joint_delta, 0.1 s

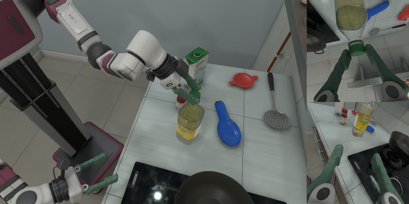R joints 25 13 57 -93 68 -97, 530 -77 147, 34 88 -33, 94 -33 9, 68. L joints 52 1 74 -19 -90 34, 649 225 281, 61 28 -74, -42 91 1, 35. Torso joints 887. Camera 782 -128 742, -38 46 -81, 81 58 -5

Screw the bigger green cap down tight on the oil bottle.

R504499494499499499500 L456559590676510327465
